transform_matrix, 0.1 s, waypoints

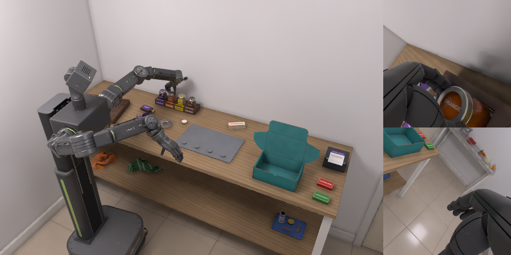R 575 -65 312, 0 0 -100, 100 0 0, 81, tips 13 -10 103, 18 89 104, 3 90 105, -11 90 102, -24 88 86. L 208 795 109, 0 0 -100, 86 -50 0, 47, tips 12 -10 104, 20 -69 105, 5 -69 105, -8 -34 52, -17 -33 47. Base. Camera 1091 -1155 1348, -29 76 -59, 94 34 -2
right matrix: 0.000 1.000 -0.002 0.575 1.000 0.000 -0.002 -0.065 -0.002 -0.002 -1.000 0.312; gripper: 0.081; thumb: 0.013 -0.010 0.103; index: 0.018 0.089 0.104; middle: 0.003 0.090 0.105; ring: -0.011 0.090 0.102; little: -0.024 0.088 0.086
left matrix: 0.502 0.865 -0.002 0.208 0.865 -0.502 -0.002 0.795 -0.003 0.000 -1.000 0.109; gripper: 0.047; thumb: 0.012 -0.010 0.104; index: 0.020 -0.069 0.105; middle: 0.005 -0.069 0.105; ring: -0.008 -0.034 0.052; little: -0.017 -0.033 0.047
base: 0.000 0.000 0.000

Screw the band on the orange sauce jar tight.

right matrix: 0.000 1.000 -0.001 0.575 1.000 0.000 -0.001 -0.064 -0.001 -0.001 -1.000 0.312
left matrix: 0.554 0.833 -0.009 0.208 0.833 -0.554 0.003 0.795 -0.002 -0.009 -1.000 0.109; gripper: 0.032; thumb: 0.013 -0.021 0.103; index: 0.020 -0.064 0.105; middle: 0.005 -0.064 0.105; ring: -0.008 -0.034 0.051; little: -0.017 -0.033 0.046
base: -0.001 0.000 0.001
